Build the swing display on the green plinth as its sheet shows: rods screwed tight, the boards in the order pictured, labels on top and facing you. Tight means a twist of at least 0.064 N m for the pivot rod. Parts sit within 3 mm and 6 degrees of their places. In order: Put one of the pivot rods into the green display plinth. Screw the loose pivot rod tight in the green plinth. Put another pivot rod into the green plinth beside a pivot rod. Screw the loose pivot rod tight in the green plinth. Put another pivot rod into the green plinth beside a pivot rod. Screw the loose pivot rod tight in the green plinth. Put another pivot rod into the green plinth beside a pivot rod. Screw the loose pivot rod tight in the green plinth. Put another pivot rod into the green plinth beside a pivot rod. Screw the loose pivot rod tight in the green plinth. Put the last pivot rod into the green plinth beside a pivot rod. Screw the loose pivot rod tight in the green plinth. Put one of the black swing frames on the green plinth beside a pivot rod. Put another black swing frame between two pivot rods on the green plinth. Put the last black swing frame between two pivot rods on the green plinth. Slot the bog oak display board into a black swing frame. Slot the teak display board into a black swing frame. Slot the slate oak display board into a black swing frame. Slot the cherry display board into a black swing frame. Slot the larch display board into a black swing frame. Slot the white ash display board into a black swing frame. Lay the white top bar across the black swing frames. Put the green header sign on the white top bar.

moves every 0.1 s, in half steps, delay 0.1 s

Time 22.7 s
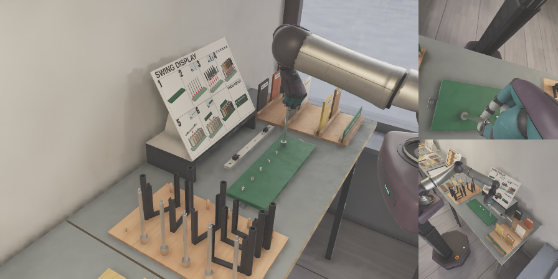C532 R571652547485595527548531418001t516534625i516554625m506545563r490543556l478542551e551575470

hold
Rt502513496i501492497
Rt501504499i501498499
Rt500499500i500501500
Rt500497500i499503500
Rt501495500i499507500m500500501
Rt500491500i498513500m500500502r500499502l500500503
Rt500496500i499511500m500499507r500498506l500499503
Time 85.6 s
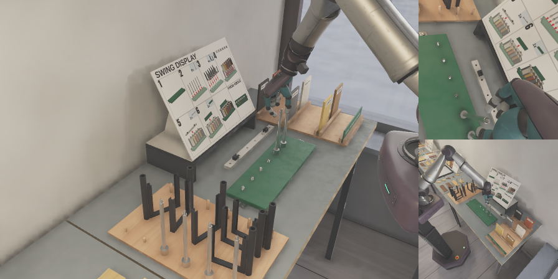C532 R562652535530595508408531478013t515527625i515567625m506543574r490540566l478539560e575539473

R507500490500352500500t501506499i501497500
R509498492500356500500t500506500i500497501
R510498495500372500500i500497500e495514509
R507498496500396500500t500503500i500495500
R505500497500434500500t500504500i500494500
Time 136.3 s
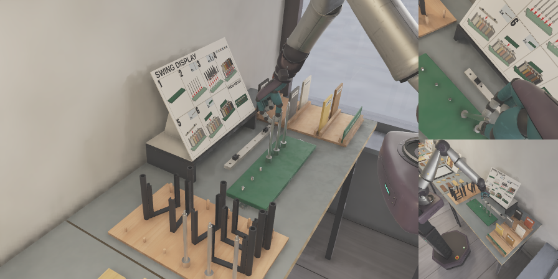C532 R554652523527595483420531551000t514536624i517557625m506545563r490543556l478542551e569532457

R510500501500648500500e403554404
R510500501501646498500e393580397
R511500499501646498500e394598400
R509500497501646498500e404614409
R509500497501648498500e417622423
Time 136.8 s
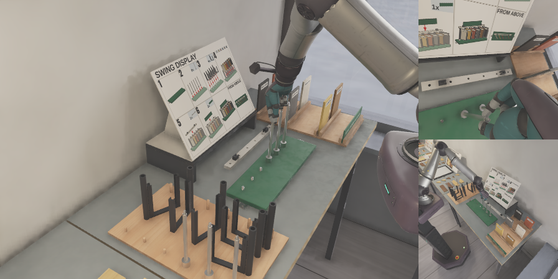C532 R554652523499595469503531595000t515536624i517557625m506545563r490543556l478542551e549546439

R510500495501648498500t505515495e433622445
R508500494501650498500e450610466
R507500492500650500500e465594492
R504500493500650500500e478576512
R504500493500650500500e487560530
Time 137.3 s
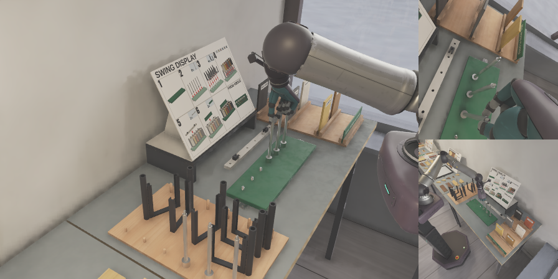C532 R554651523473595486584531545000t516536624i517557625m506545563r490543556l478542551e539568432

R502500492498650499500e496542543
R500500492498650499500e501532552
R500500494499646502500e504524556
R499500496499630502500
R499498496499604502500
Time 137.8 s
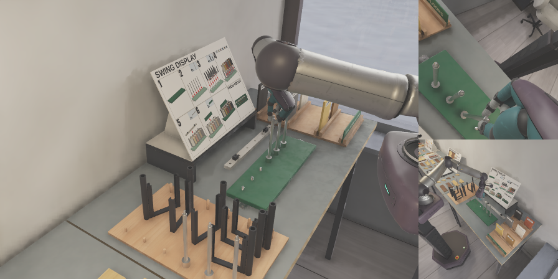C532 R554652522475595517581531450000t516536624i517557625m506545563r490543556l478542551e539575440

R501498498499566502500
R502498501499534502500i502487495
hold
hold
hold
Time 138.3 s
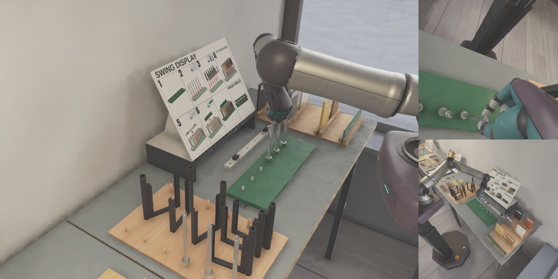C532 R554652522483595525556530423000t516536624i517557625m506545563r490543556l478542551e539575444

Ri501487495
Rt502507498i500494498
Rt500499500i501500500
Rt500498500i500502500
Rt501496500i500504500
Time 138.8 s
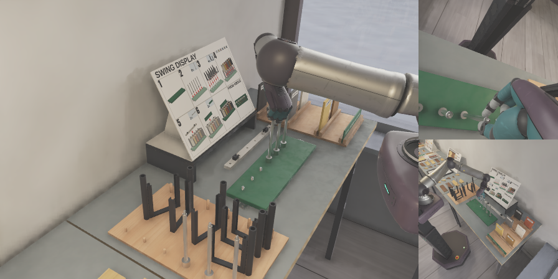C532 R554651522482595525556531423002t515534624i517558626m506545563r490543556l478542551e540574444

Rt501492500i499508500m500499503r500498502l500499502
Rt500493500i499508500r500499504l500499503
Rt499496500m500499507r500497504l501498506
Ri499502500m500500506r500499505l500499504
R502500499500482500500i499500500m500501504r500500504l500500503
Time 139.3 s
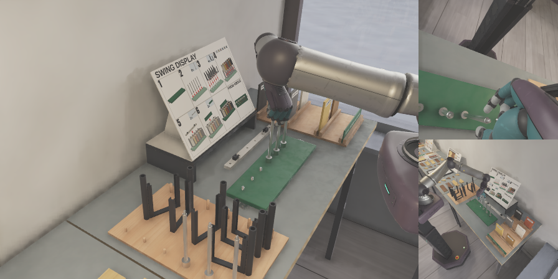C532 R554651523482595525556531423014t515527624i516567625m506544569r490540560l478540555e540574444

R504500499500454500500m500500502r500500504l500500502e495504482
R504500501500418500500m500500502r500500502
R505498504500386500500r500500502
R505498506500366500500m500500502r500500502l501500501e493488452
R505498506500354500500
